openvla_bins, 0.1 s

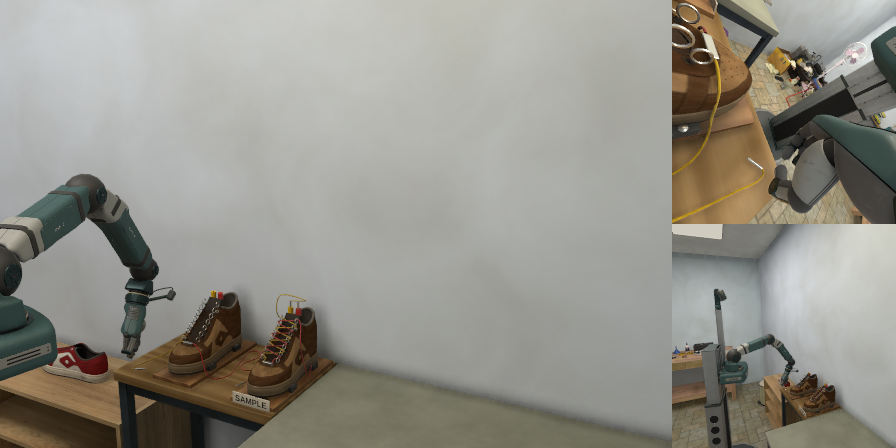R -559 359 1921, -15 93 33, -4 33 -94, 3, tips 17 34 107, 18 61 107, 7 43 74. Camera 876, 0 -97 -25

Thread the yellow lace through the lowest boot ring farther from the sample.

128 137 130 125 132 127 9 128 128 128 128 128 128 128 128 128
